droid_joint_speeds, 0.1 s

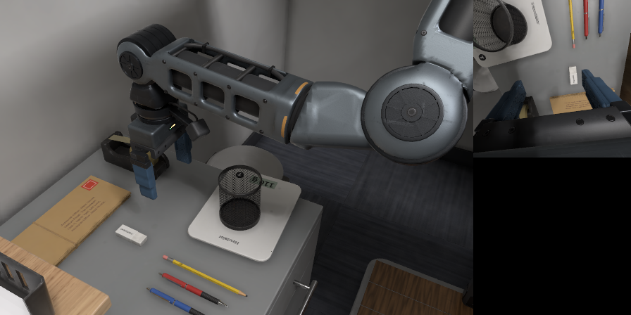R joints 94 -38 -93 93 -39 -94 -3, 721 247 154, 0 -1 -100, 0 100 -1, 94. Torso joints 422. Camera 345 685 651, 37 -68 -63, -88 -48 0

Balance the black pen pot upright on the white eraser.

[-0.63, 0.25, 0.53, 0.54, 0.25, -0.15, -0.09, 0.00, 0.000]
